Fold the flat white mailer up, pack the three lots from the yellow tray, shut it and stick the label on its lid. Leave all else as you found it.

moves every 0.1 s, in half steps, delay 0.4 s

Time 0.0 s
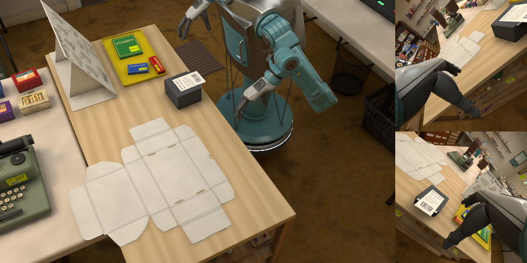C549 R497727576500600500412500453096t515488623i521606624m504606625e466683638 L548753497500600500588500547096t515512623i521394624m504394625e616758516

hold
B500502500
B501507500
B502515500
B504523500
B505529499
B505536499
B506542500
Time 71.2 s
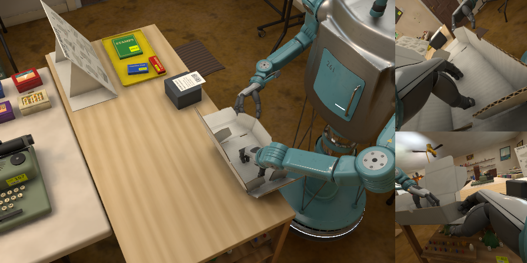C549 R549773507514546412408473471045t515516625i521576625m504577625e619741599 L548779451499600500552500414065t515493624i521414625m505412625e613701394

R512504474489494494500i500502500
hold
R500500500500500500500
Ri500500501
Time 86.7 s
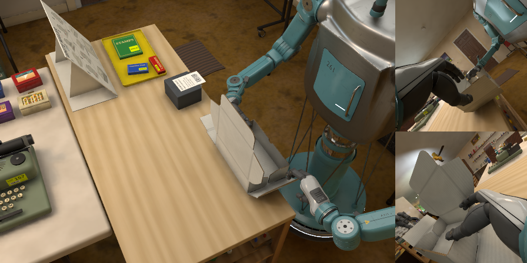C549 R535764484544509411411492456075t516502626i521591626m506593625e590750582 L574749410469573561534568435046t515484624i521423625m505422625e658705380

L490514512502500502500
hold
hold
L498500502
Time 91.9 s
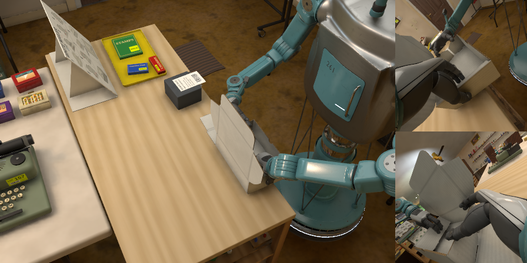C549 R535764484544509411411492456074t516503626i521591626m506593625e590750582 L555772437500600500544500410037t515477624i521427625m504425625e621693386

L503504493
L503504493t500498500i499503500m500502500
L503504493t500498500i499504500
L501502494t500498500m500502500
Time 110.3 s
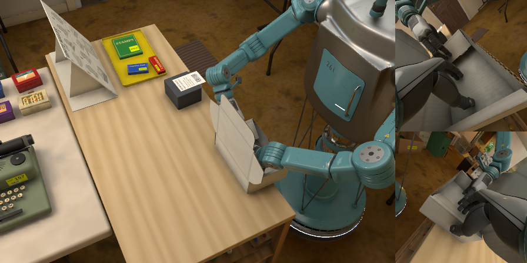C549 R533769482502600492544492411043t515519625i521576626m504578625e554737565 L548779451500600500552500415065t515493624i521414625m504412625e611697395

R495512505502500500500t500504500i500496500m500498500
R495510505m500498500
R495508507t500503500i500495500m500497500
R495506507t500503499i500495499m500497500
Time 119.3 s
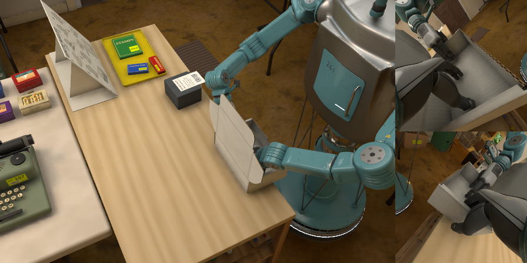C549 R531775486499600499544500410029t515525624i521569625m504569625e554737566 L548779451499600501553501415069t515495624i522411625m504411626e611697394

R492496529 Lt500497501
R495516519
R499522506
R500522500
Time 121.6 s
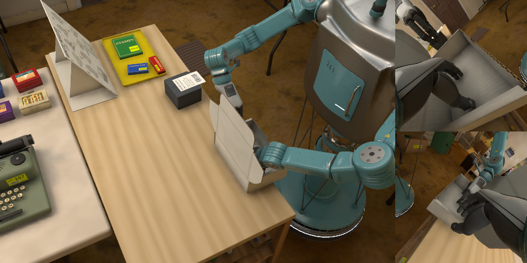C549 R530757491499600499544500410030t515525624i521570625m504570625e549731570 L548779451499600500552501415069t515495624i522411625m504411625e611697395

R504530469500498500500
R500542488
R500548498
R500544500500500500500
R500530500 Lt501499501
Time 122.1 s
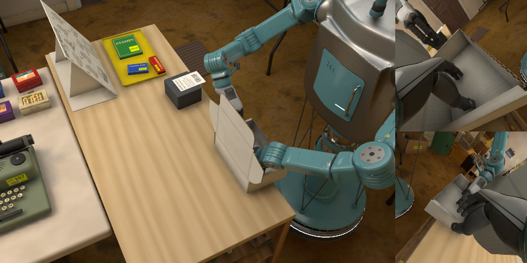C549 R531759488500600499545499411030t515525624i521570625m504570625e549732567 L548779451499600500552501415070t515496624i522411625m504411625e611697395

hold
Lm499498501
Lt501500500
Rt500502500i500498500m500497500
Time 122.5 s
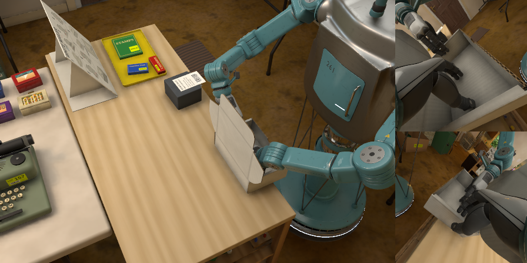C549 R531767486500600499546499411030t515525624i521570625m504570625e552734566 L548779451499600500552501415069t515495624i522411625m504411625e611697395

Rt500504500i500496500m500495500
Rm500495500
Rt500504500i500496500m500495500 L504516497
Rt500503500i500496500m500495500 Lm500497501
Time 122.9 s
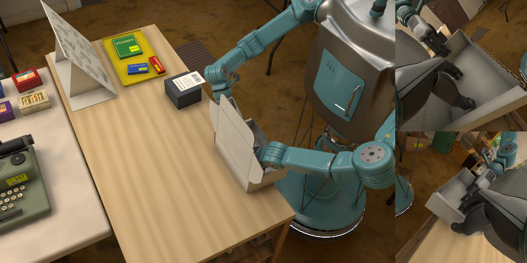C549 R531769486500600499546500411030t515525624i521570625m504569625e552735566 L548779451499600500552501415069t515495625i522411625m504411625e611697395

Rt500503500i500496500m500495500
Rt500503500i500496500m500495500
Rt500503500i500496500m500495500
Rt500504500i500496500m500495500
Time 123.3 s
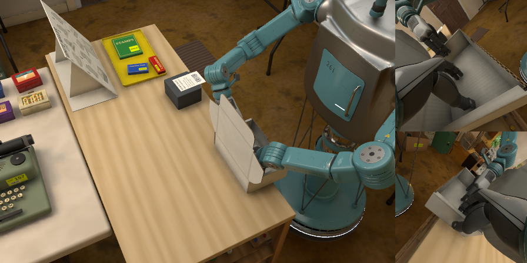C549 R531769486500600499546500411020t515529624i521565625m504563625e552735566 L548779451499600500552501415069t515495625i522411625m504411625e611697395

Ri500496500m500497500
Rt500504500i500496500m500500499 Lt501501500
Rt500499500i500496500
Rt500501500i500499500m500498499
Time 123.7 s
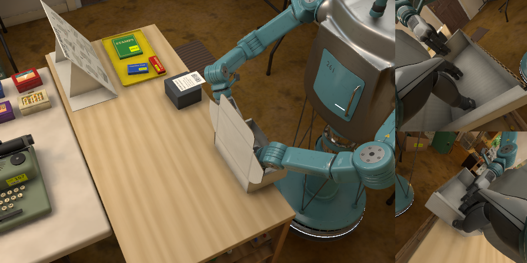C549 R531769486500600499546500411011t516533624i521560625m504557626e552735566 L548779451499600500552501415069t515495625i522411625m504411625e611697395

Rt501513496i500493497m501493498
Rt502525490i499485493m501490496
Rt504532484i499480490m501488494 Lt501501499
Rt503531485 Lm500496501
R498500498m500488494
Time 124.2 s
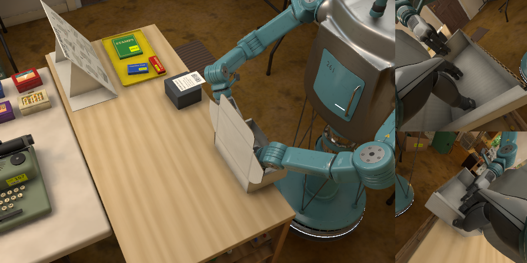C549 R531769486500600499546500411008t516534625i521557626m504557625e552735566 L548779451499600500552501415069t515495625i522411625m504411625e611697395

Ri503481491 Lt501501500
R496500499500500500500
Lt501501501
R498500498
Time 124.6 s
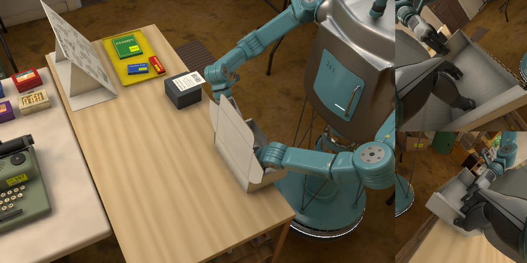C549 R531769486500600500546500411003t515537624i517555624m505555625e552735566 L548779451499600501552501415070t515496624i522411625m504411625e611697395

Lm499496501
hold
hold
L504500497
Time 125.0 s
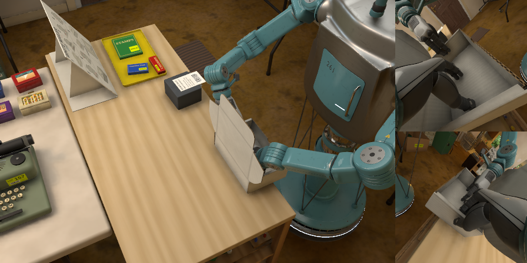C549 R531769486500600500546500411003t515537624i520555625m503555625e552734566 L548779451499600501552501415070t515495624i522411625m504411625e611697394

L506480497
L506446497500500500500t500501500
L509418493498502502500t499500500m501502499
L516408486498504502500m501503499
L521412475498506502500t499499500
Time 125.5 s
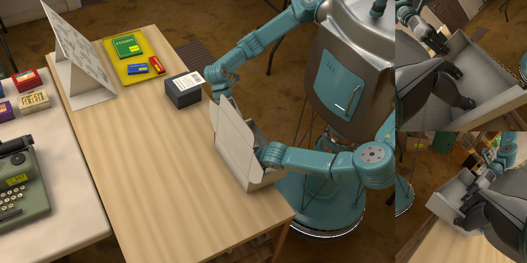C549 R531769486500600500546500411003t515537624i520555625m503555625e552735566 L548778451499600500552500415071t516496625i522411625m503409626e611697394

L530430453499508504500m500502500
L539450432497510505500m500501500
L543464419497512507500
L544472417497512507500
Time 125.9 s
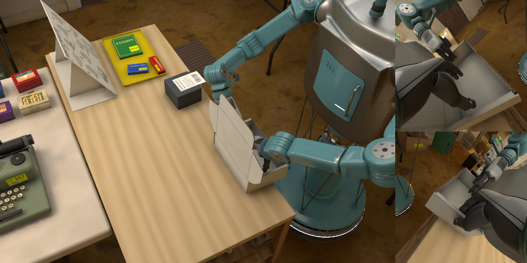C549 R531769486500600499546499411003t515537624i520555625m503555625e552734566 L550763449498600499551500414071t515496625i522411625m504409625e614686390

L544476415497512505500
L544476415497512505500
L544476413497510507500
L544476413497510507500
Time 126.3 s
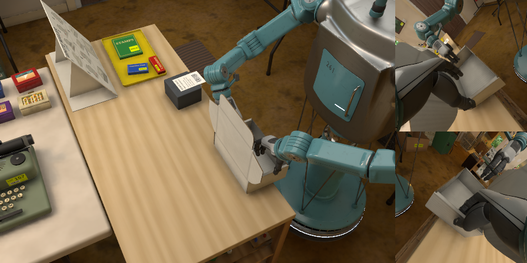C549 R531769486500600499546499411003t515537624i520555625m503555625e552734566 L557751436493600498545501411070t515496625i522411625m504410625e628681381

L546474414497512507500
L543474423495512507500
L528484454
L510494484
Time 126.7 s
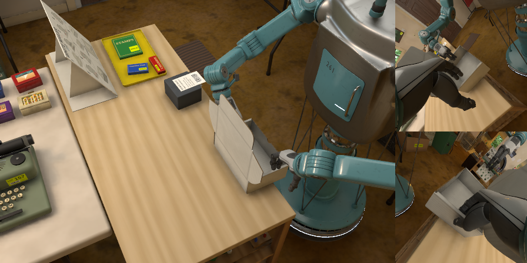C549 R531769486500600499546499411003t515537624i520555625m503555625e552734566 L567745417488599496537501407070t515496625i522411625m504411625e645681376

hold
hold
B501499500
B508494500
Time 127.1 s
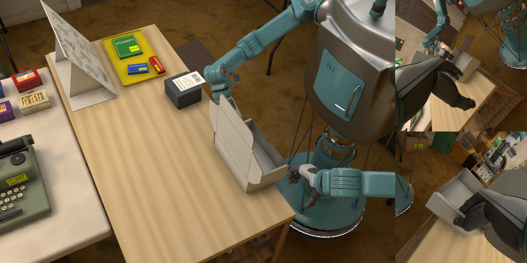C549 R531769486500600500546500411003t515537624i520555625m503555625e552734566 L575740402482598495530501405070t515496625i522411625m504411625e657681375

L498500500500502500500 B520486500
L494502501 B531478500
B537473500
B536474500
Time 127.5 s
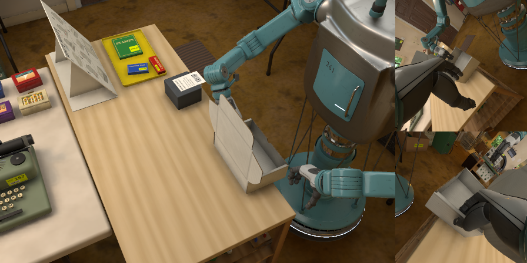C549 R530769486500600500546500411003t515537624i520555625m503555625e552734566 L575740402483598495530500405070t515496625i522411625m504411625e656680375

B529479500
B516489500
hold
hold
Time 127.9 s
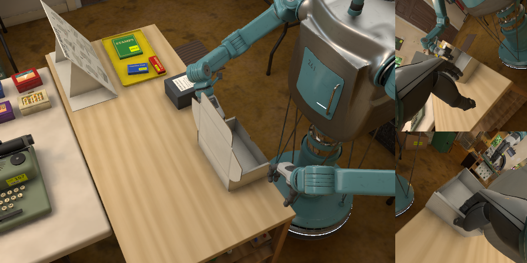C549 R513769489500600500546499411003t515537624i520555625m503555625e537734568 L557740404483598495529500404070t515496625i522411625m504411625e641681377

hold
hold
hold
hold
